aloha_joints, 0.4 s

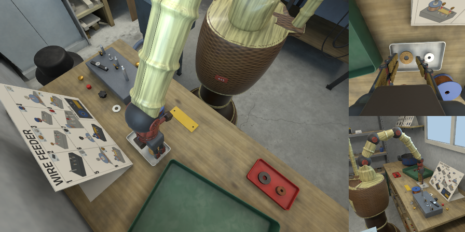R joints 13 34 38 77 0 30 6, 622 -136 802, 1 0 -100, -32 -95 0, 55. Torso joints 268. Camera 748 3 1438, -40 -17 -90, -43 90 2
[0.226, 0.593, 0.657, 1.348, -0.001, 0.531, 0.102, 0.42, 0.268]

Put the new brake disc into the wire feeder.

[0.226, 0.622, 0.663, 1.331, 0.000, 0.515, 0.102, 0.30, 0.268]
